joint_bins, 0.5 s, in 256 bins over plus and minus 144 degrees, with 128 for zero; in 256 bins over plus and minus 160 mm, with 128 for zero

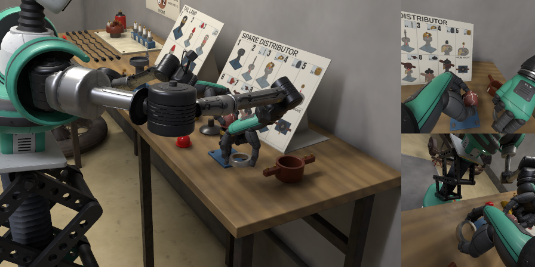R joints 99 59 -98 74 126 -97 -111, 475 -327 60, 1 -1 -100, -59 80 -1, 51, tips 15 13 124, 24 79 125, 6 80 125, -10 43 55, -22 42 51. L joints 59 2 -61 99 14 -73 99, 508 -209 124, 13 -70 -70, -98 -18 0, 19, tips 15 -22 124, 15 -68 125, 7 -44 65, -9 -41 58, -21 -41 53. Torso joints 235. Base. Camera -123 -1239 646, 42 80 -43, 89 -46 1

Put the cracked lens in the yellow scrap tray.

128 128 128 128 128 128 128 96 128 128 128 128 128 128 128 128 128 128 128 128 128 128 128 130 134 133 137 131 115 129 13 128 128 128 128 128 128 128 127 126 127 127 128 128 127 126 129 128 128 128
